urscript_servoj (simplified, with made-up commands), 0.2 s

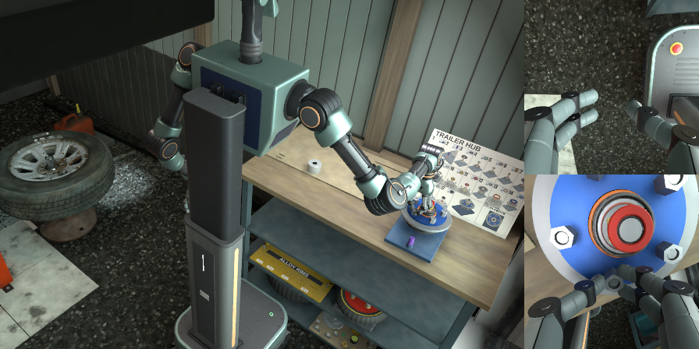R joints 3 48 90 44 -95 112, 419 -513 982, -3 -7 -100, -38 -92 8, 10, tips 0 -14 145, 12 14 146, -12 14 146. L joints -32 8 72 0 -41 89, 105 330 659, -2 12 -99, -8 -99 -12, 30, tips 0 24 145, 12 -23 147, -12 -23 147. Torso joints 886. Base. Camera -889 -731 2028, 64 45 -62, 61 -79 6
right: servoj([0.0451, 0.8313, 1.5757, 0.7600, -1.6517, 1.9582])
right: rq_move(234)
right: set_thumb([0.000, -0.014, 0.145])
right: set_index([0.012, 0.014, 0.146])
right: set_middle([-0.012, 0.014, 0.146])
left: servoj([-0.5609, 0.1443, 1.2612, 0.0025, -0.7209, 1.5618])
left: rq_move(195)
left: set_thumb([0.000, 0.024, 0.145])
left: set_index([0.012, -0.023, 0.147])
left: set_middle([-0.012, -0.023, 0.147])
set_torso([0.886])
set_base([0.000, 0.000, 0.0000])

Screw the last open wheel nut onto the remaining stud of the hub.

right: servoj([0.0922, 0.8093, 1.5224, 0.7566, -1.6954, 2.4216])
right: rq_move(255)
right: set_thumb([0.000, -0.007, 0.142])
right: set_index([0.012, 0.010, 0.145])
right: set_middle([-0.012, 0.010, 0.145])
left: set_thumb([0.000, 0.024, 0.146])
set_base([0.000, 0.000, 0.0001])
